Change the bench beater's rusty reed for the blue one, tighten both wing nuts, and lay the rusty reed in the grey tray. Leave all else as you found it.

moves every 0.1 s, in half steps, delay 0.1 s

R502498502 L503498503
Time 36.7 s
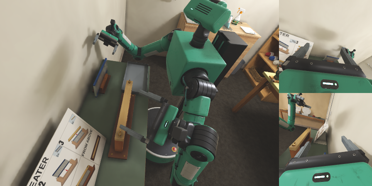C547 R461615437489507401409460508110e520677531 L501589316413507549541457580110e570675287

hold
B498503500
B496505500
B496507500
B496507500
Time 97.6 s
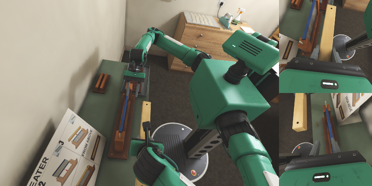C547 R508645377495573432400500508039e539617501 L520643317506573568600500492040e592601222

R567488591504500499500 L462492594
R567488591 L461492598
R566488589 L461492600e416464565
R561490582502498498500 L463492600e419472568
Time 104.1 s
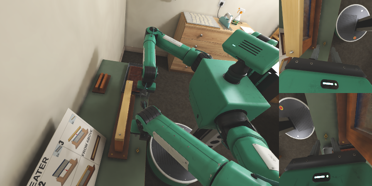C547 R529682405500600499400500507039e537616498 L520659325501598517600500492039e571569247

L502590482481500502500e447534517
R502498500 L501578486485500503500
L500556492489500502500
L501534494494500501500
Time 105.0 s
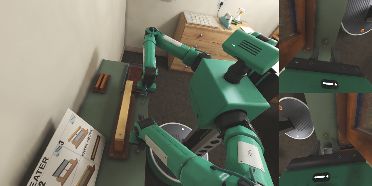C547 R529683405500600500400500508039e537616497 L521683320500600500600500492039e558576252

hold
hold
R502498502 L502498502
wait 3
R502510500 L502508502
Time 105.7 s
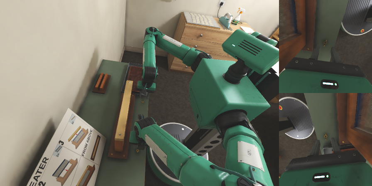C547 R529682405500600500400500508039e537616497 L521683320500600500600500492039e558576253

R500520500 L499520504
R500530500 L499530504
R500534502 L499534504e478532499
R502534502 L500532502500500502500e480546487
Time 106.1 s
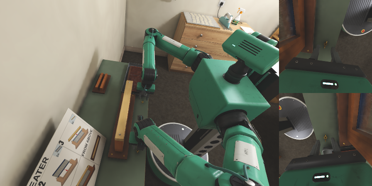C547 R529687405500600500400500508039e537618497 L520687321500600500600500492039e556577254

R502530500 L502530500e483538492
R502526498 L502526500
R502520500 L502520500
R502510500 L502510500
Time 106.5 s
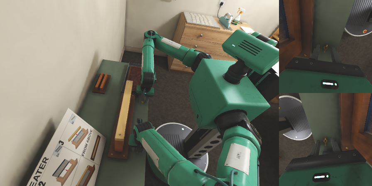C547 R529694405500600500400500508039e536622497 L520694321500600500600500492039e552584253

hold
hold
R502498500500500500461 L502498500500500500461
hold
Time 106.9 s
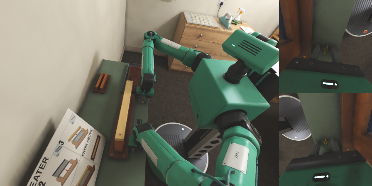C547 R529695405500600500400500508039e536623497 L520696321500600500600500492039e552585253

hold
R502500500
hold
hold
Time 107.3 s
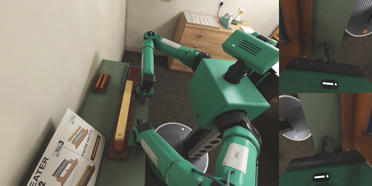C547 R529695405500600500400500508012e536623497 L520696321500600500600500492013e552585253

R502484500 L502484500
R502466500 L502468500
R502446500 L502446500
R502430500 L502430500
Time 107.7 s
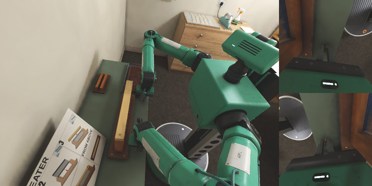C547 R529692405500600500400500508012e536622497 L520693321500600500600500491013e553583252

R502412500e506448499 L504412499
R502400500 L504400499
R502394498 L504394501e540470487
R502394500 L502394500e538472488
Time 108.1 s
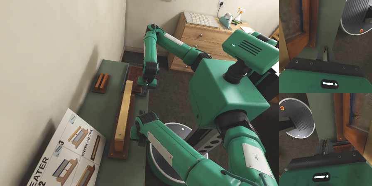C547 R529674405499600500400499508012e538611498 L520675321499600500600501492013e562576249

R500392500 L502394500e536470494
R498394502 L500394502e533470499
R481400502 L483400502e519474508
R460412505 L460410503e500478518
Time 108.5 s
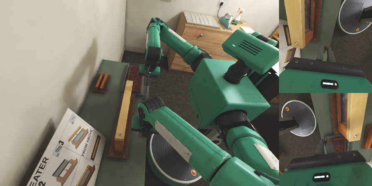C547 R528648405500600500400500508012e541600498 L519649321499600500600501492013e571569247

R431440507 L431438505e474486531
R409466510 L410466508e454500539
R409484510 L408484508500500500500e443522532
R422496509 L423494505e447528525
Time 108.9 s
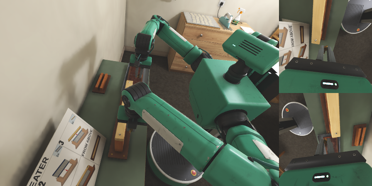C547 R514637406500600500400500508012e540595495 L506638322500600500600500492013e567566253

R452508505 L454508502e463520516
R479516501 L479516501
R496512501 L496512501
hold
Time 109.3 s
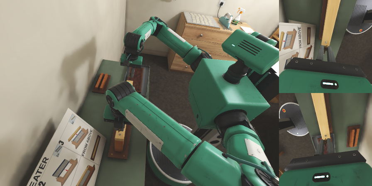C547 R502639407500600501400500508012e538597493 L494640322500600500600500492013e559570256

R502500500
hold
R502500500 L502500500
R502510500 L502508500
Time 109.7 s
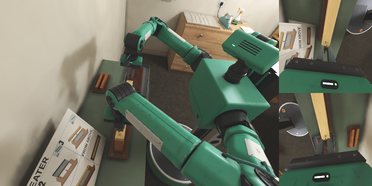C547 R502639407500600500400500508012e538597493 L494640322500600500600500492013e559571256

R502520500 L503520503
R502530500 L503530503
R502534500 L503532503
R502528500498500500500 L503526503
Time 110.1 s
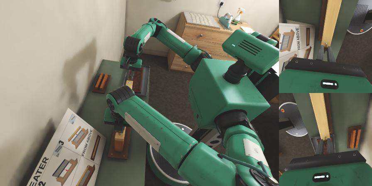C547 R502644407500600501400500508012e538599493 L494645322500600500600500492013e558572256

R502518500 L502518502
R504512501 L502512500
R504512501 L502510500
R502512500 L502510500
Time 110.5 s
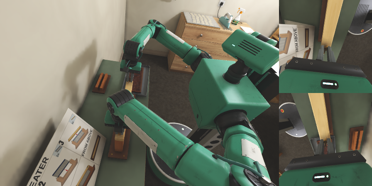C547 R502649407500600500400500508012e537602494 L494649323500600500600500492013e557573256

R502510500 L502510500
L502510500
R500504500
hold
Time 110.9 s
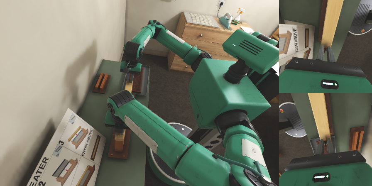C547 R502650407500600500400500508012e537603494 L494650323499600500600501492013e557573257

hold
R500504500500544500500 L500502500500546500500e492522492
R500504500500590500500 L498502500500590500500
R500504500500608498500e503482497 L498502500502606500500
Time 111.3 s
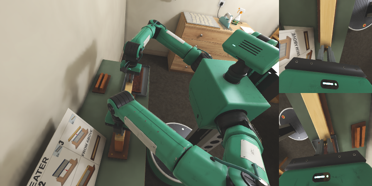C547 R502650407500600500404500530012e537602494 L495651323500600499595500469012e556575256

R502504500500610498500 L498500500502608500500
R502504498500610498500 L496500499502610500500e488530489
R502502498500602500500 L496500501500604502500
R502498498500564500500 L496496501502564502500
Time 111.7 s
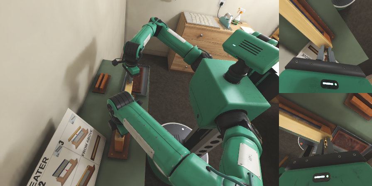C547 R502650408500600500447500585012e538598494 L495651323501600500553500415012e554581253

R502494498 L496490501502524502500
hold
hold
R502496498500500500527 L498494502500500502527
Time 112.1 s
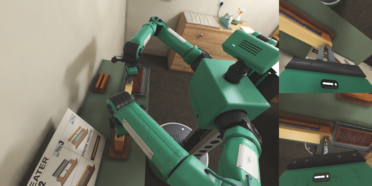C547 R502650408500600500473500596012e539597494 L495651323501600500526500404012e554582252

R502500498 L500496500500500500500
L502498500
R502500502 L504500499
R500498508 L501498494500500502500
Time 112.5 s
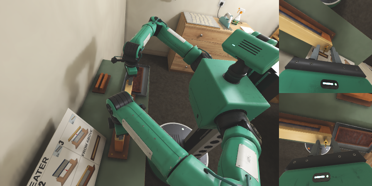C547 R502650408500600500473500596039e538597494 L495651323502600500526500404039e554582252

R497498512 L503498488501498504500
R486498507498494500500 L515498495502492502500e507508489
R473498500500486500500 L529498500500486500500e508504492
R470500506500482500500 L532500495500482500500e513500489
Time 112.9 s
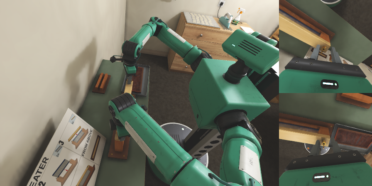C547 R499650409500600500469500595039e539598494 L497651321500600501530501405039e556582250

R476500517500480500500 L529500482500482500500e519500482
R486498527500480502500 L520498474500482500500e519502480
R497498532500482502500 L511498472500480500500e514506483
R510498529500482500500 L496498474498480500500
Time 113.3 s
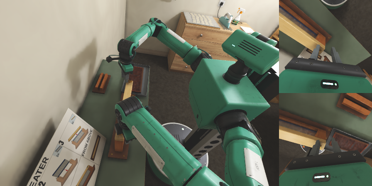C547 R494650413500600500456500590040e539599495 L501651318500600501543501410040e560582246

R520500519500482500500 L482498480498482500500
R526500514500482500500 L473498482500482500500
R528500512502480500500 L474498486500480502500
R529498498502480500500 L477498503500480502500
